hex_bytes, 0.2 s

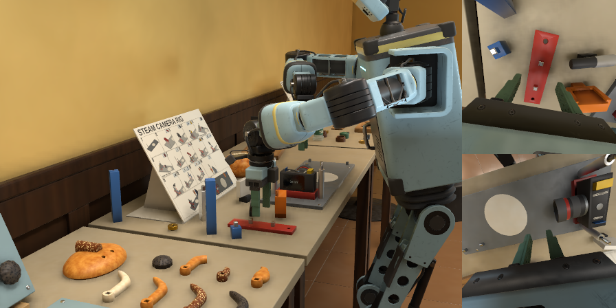R 240 381 1777, -1 100 -1, -39 -1 -92, 29. L 75 467 1386, 1 100 1, 40 -1 92, 70. Base. Camera 1376, 0 22 97, 100 2 0

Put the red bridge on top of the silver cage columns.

6C06358817F48087FEBC57FE7FF7F88008008005D2800800800
